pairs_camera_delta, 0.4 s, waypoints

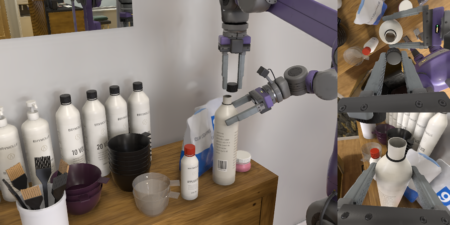R 174 12 1070, -89 45 6, -13 -37 92, 71. L 180 -80 1000, 2 93 38, 100 -3 2, 30. Camera 649, -2 -92 -38

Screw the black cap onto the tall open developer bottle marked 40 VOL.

R: position x=+1 y=+0 z=+0 rotation rx=+0.1 ry=-0.1 rz=+0.1 grip=-16 | L: position x=-6 y=+8 z=+36 rotation rx=+0.4 ry=-7.0 rz=-2.8 grip=-12
